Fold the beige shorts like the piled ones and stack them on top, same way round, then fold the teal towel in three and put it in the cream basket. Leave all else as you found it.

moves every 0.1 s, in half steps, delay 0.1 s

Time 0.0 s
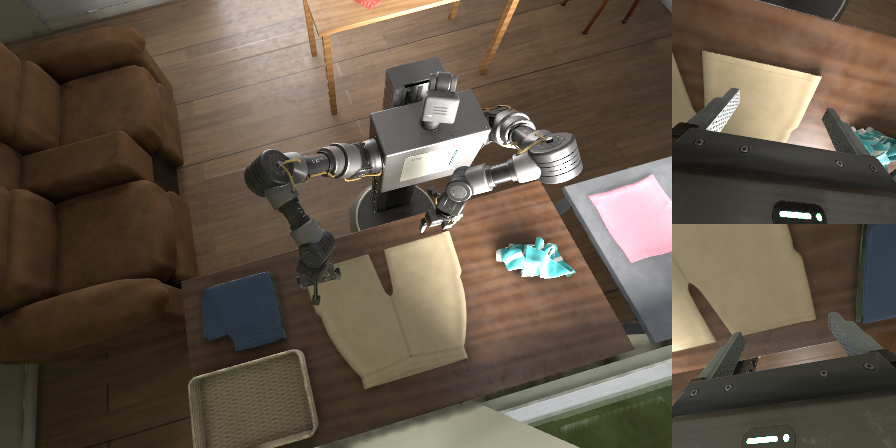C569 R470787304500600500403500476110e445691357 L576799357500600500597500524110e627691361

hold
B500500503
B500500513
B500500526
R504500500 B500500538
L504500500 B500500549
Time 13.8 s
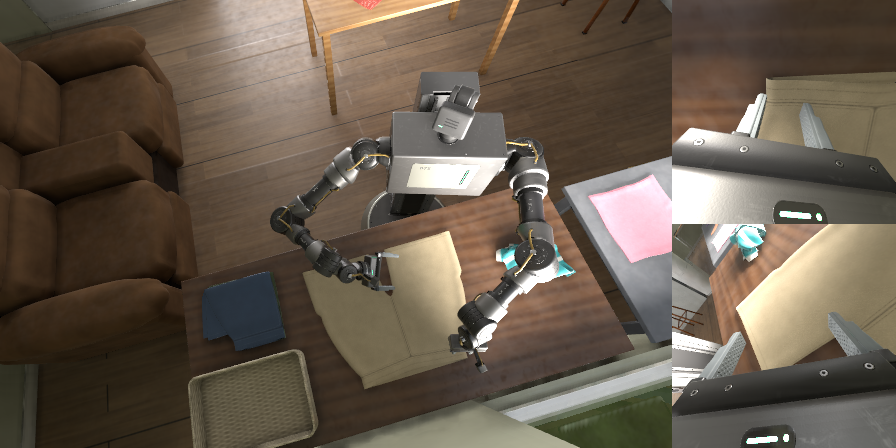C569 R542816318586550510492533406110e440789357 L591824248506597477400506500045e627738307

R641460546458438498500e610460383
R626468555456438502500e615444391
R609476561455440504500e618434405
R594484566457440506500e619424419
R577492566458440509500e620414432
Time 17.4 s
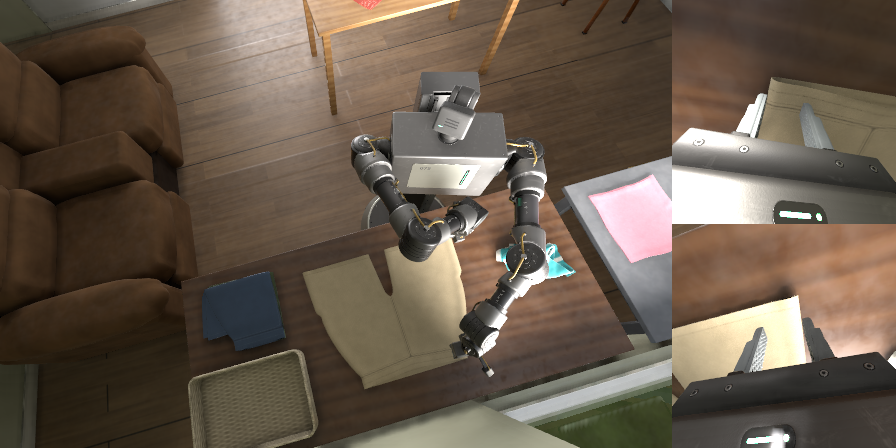C569 R593830356497599510597500523045e547734322 L593832247503599487403500477045e623747307

R501540503 L498532499
R499536502 L500530500
R500526500 L501522498
R500514500 L501514498
hold
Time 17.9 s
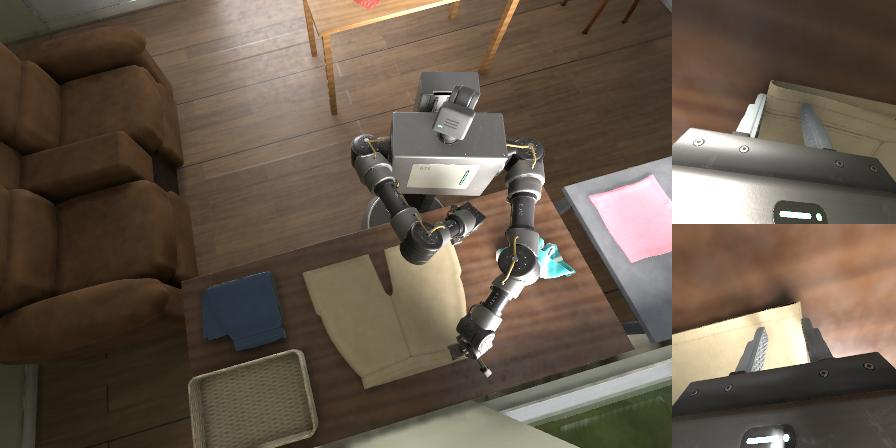C569 R593838357497599510597500523045e548741322 L593838247503599488403500475045e620752307

hold
hold
L500498500
hold
L500498500
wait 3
R499502502
R499504502 L500504500
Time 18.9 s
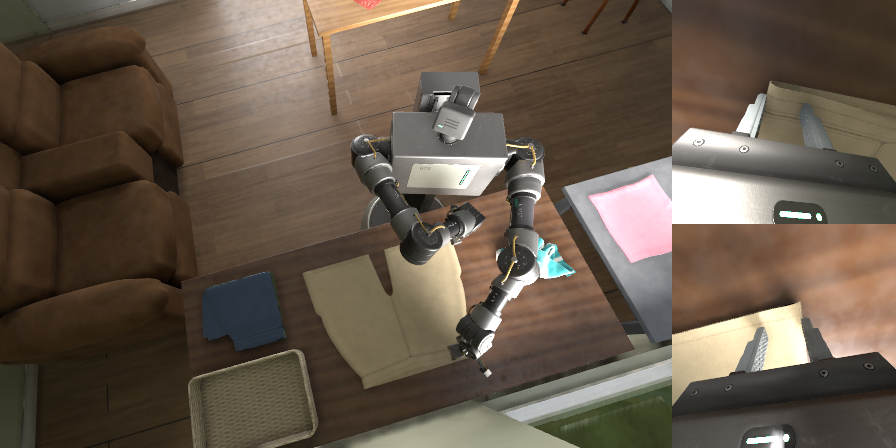C569 R593838357497599510597500523045e548741322 L593838247503599488403500475045e620752307

R499504502 L500506500
R500504500 L500506500
R500504500 L500506500500500500497
R500506500 L500506500500500500509
R499504502500500500497
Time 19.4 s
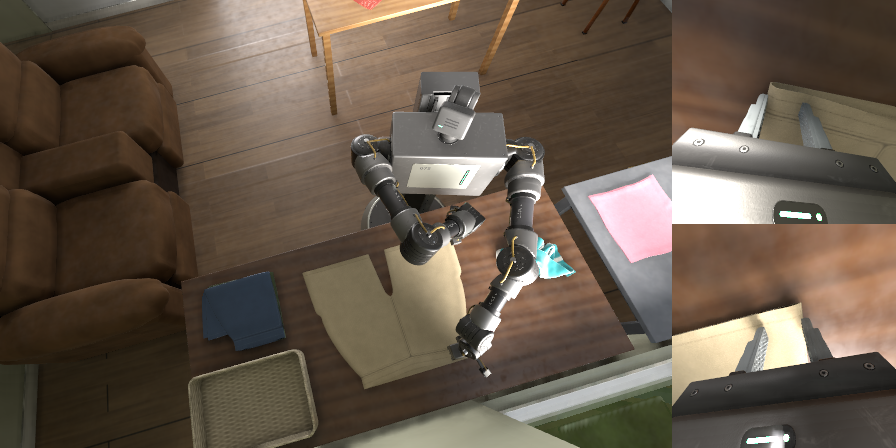C569 R593839357497599510597500523045e548741322 L593839247503599488403500475042e620753307

R499502502500500500496 L500504500
R500500500500500500490
R500500500500500500503
hold
hold
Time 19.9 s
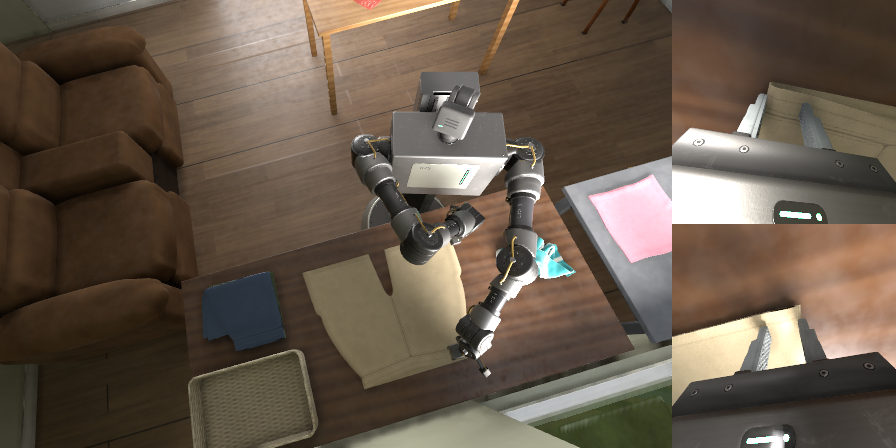C569 R593840357497599510597500523044e549742322 L593840247503599488403500475044e620753307

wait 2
R500502500
R500504500 L500504500
L500506500
hold
R500504500
hold
R500504500501500498493 L498506499500500500493
R498504499
R496504498503500499490 L496508498500500500490
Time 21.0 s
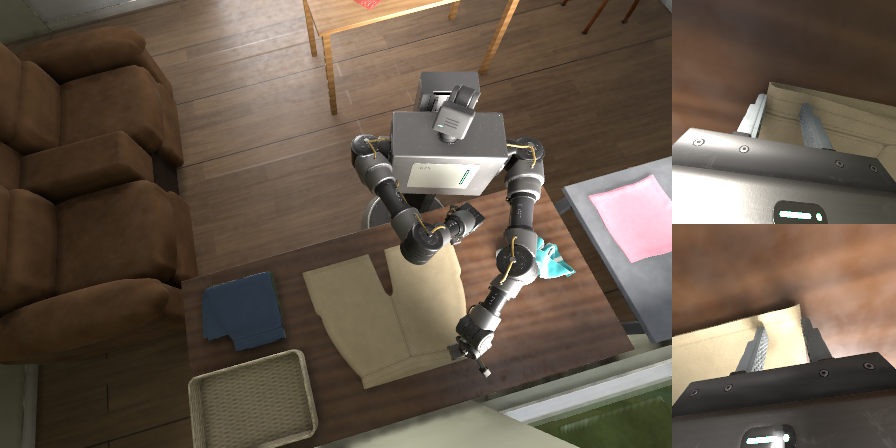C569 R593840357497599510597500524038e549742322 L593840247503599487403499475044e620753307

R496506498502500501495
R496504498500500500492 L498506499501500498492
hold
R498504499501500498494 L498508499501500498494
R496504498 L498508499
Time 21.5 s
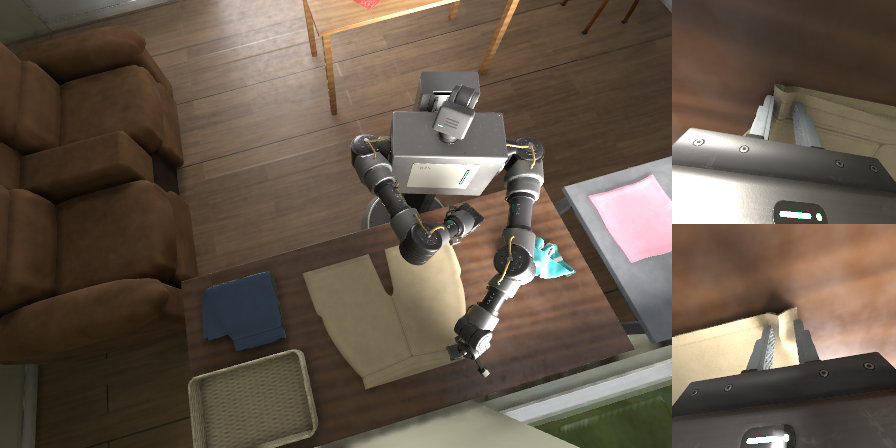C569 R592840357497599510597501524021e548742322 L592840246502599487403499476022e618754308

R496506498501500498494 L499508497500500500494
R496506498 L496508498
R498504499502500501495 L496508498500500500494
R496504498
R496506498500500500495 L497508497500500500495
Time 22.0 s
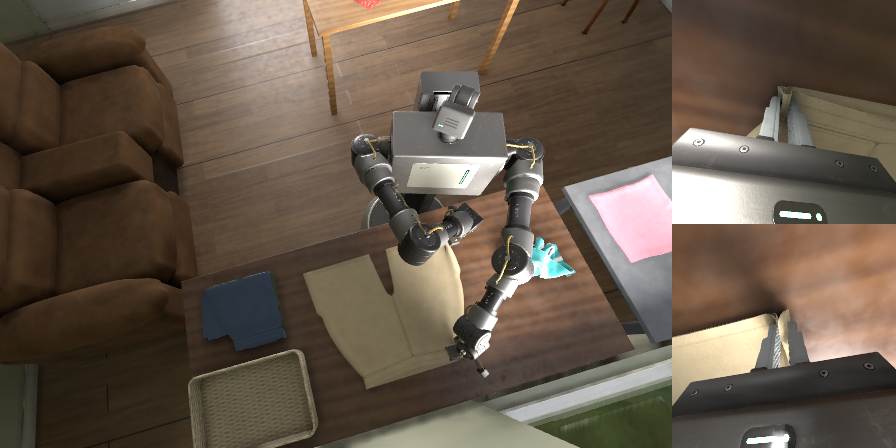C569 R591840357497599510597500524012e547742321 L591839246502599487403499475012e617754308

hold
R496504500 L496508498500500500495
R494504500502500501500 L494508498500500500495
hold
R496506498
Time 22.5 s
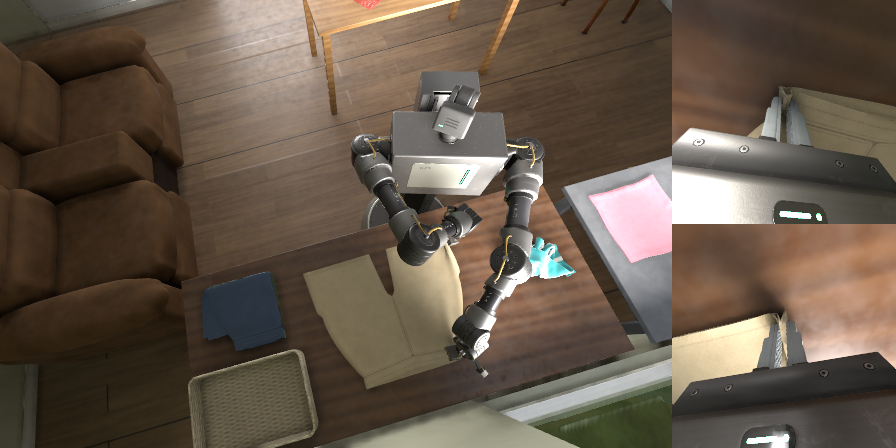C569 R590840357498599510597500524009e546742321 L591839246502599487403499475009e616754308

hold
L498506499
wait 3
R496496498 L499502497
R493486497501500498500 L496496498
R491476496502500496500 L494490498497500501500
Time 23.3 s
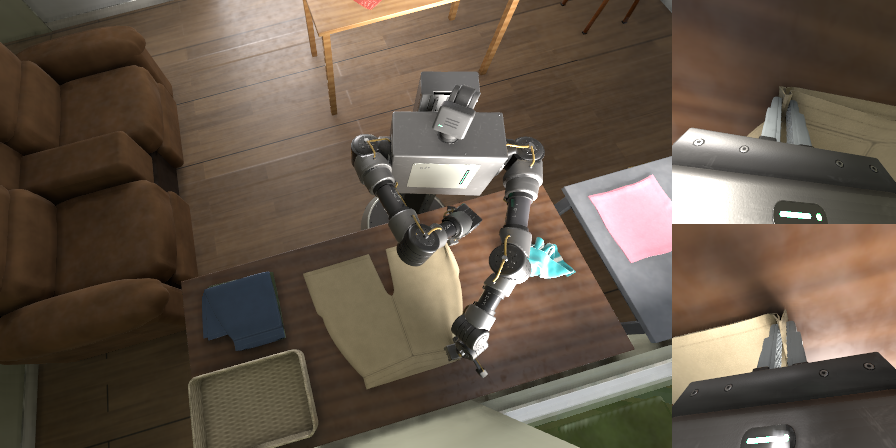C569 R590839356497599510597500524008e546741321 L590839246502599487403499475009e615754308

R486464497502500494500 L493482497496500500500
R482454497502502494500 L491474496493500501500
R478450495503502493500 L486468497493500501500
R471448491502500490500 L483468495490500503500
R465450490503500488500 L480470496488500504500
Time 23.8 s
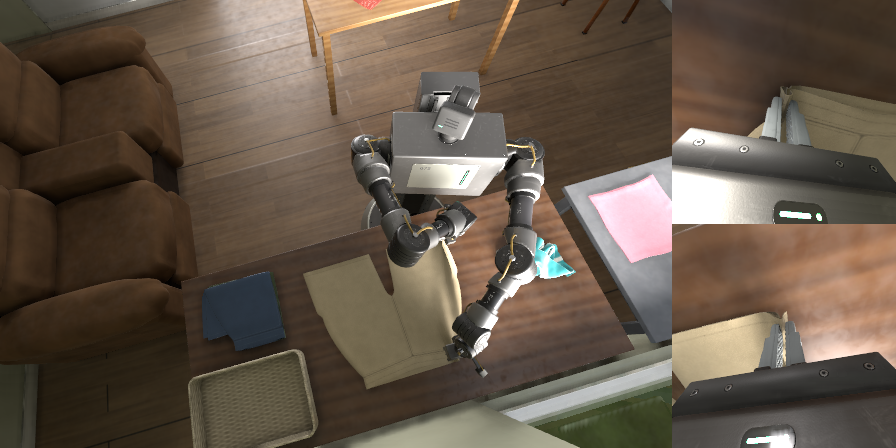C569 R585828355503599512597494523006e533733318 L588833245502598483403497475008e619749308

R463452489503500486500 L478472495485500505500
R463452489505502487500 L478472495487500506500
R461454489503502488500 L477472493487500506500
R460454488503500488500 L477474493486502503500
R459456490503500486500e406476507 L476476495486502503500
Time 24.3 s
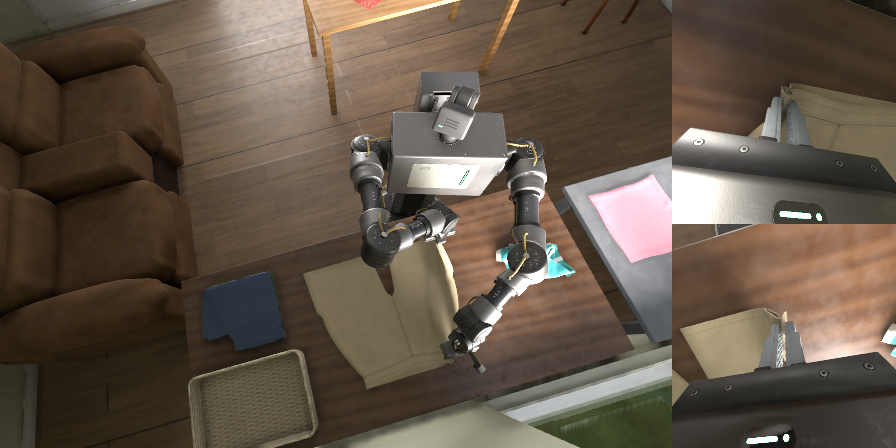C569 R577817352514598514596483522006e515727317 L583827244498596472403491476008e624744307

R457456489502500486500 L476476495487500506500
R455456488502502486500 L474474494487500506500
R458458487502502486490 L474474494487500506500
R458460487499500487500 L474476494487500506500
R456460486499500487500 L474478494487502506500
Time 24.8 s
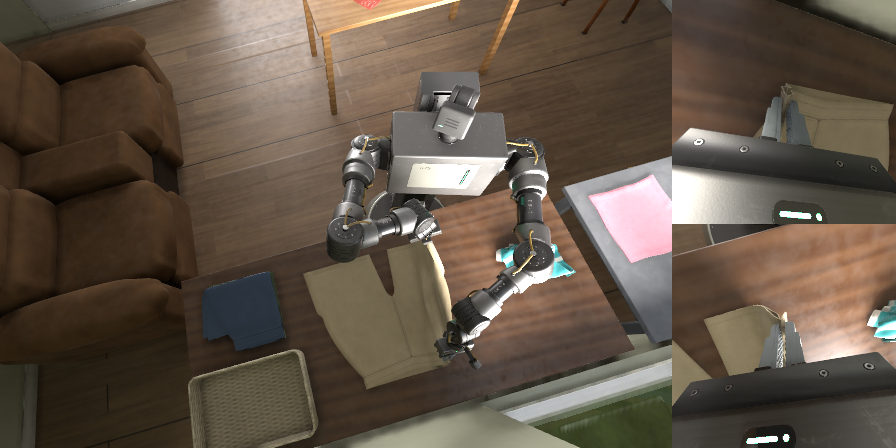C569 R565805349527595515593471521006e490723321 L576820242494592461404485478008e625740307

R455460488499502487500 L474476494487502506500
R453460488501502487500 L473476493489500506500
R451460487500500489500 L473476493491500505500
R451462487497500490500 L473478493492500503500
R453462488497500490500 L473478493492502503500
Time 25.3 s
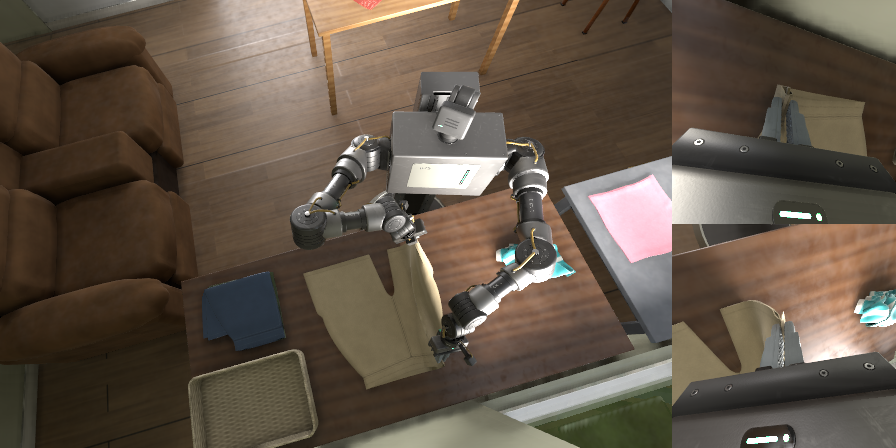C569 R552794345538591513589460521004e462721334 L569813240489587451405477481008e624737308

R453464488499500491500e427496557 L473480493
R453466488500502494500 L473480493496500500500
R453470488500502494500 L473482493
R460474488500500496500 L476484495496498498500
R468480489500500496500 L481488494
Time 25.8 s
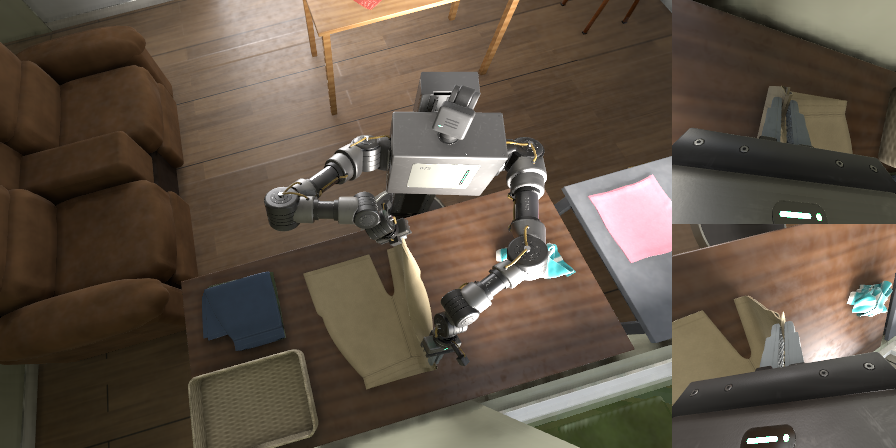C569 R541786343544589512587454520004e448721345 L562809239488585448405476482008e619736309

R477486493 L487490495
R484490496499500497500 L491494496498500499500
R493494497 L496496498
hold
hold
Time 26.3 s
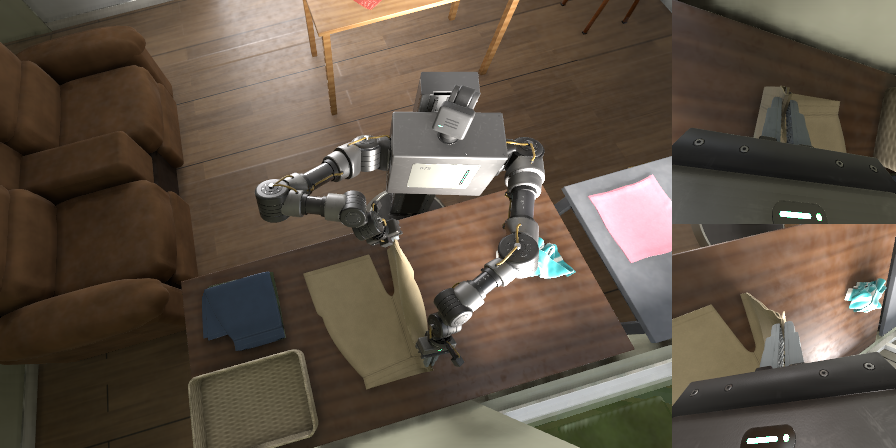C569 R535782341547588511585452520004e442722351 L558807238489584447405477482008e614736310

hold
hold
hold
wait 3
R493494497 L496496500
R486490492501500498500 L490492503499500497500
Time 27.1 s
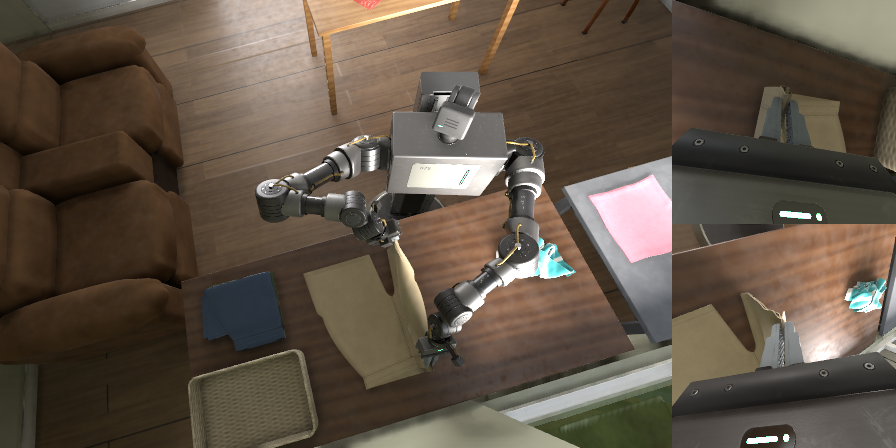C569 R535782340547588511585452520004e441722352 L558807238489584447405476482008e614736310

R484488491 L488490504
R484488491 L488490504500500496500
R491492494 L495494502
hold
hold
